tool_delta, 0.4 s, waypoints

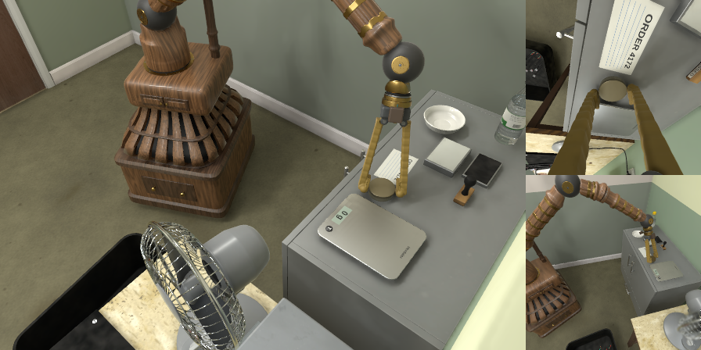R 274 878 766, -9 91 -41, 98 0 -21, 70. Camera 1709, -3 73 68, 100 5 0

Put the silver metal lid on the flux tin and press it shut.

R504500507500500500482
